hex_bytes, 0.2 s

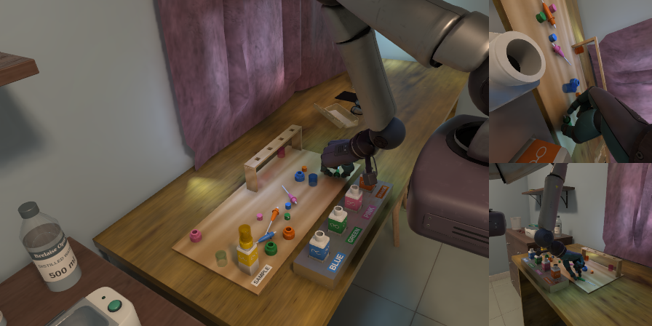R 201 608 857, 16 87 48, -95 0 30, 11, tips 15 28 125, 16 65 125, 6 44 75, -10 40 66, -22 39 59. Base. Camera 635, -5 54 84, 100 9 0

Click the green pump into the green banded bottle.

8147FD8168057EB820F447FF84D8088027C87FF800800800800800800800800800800800800
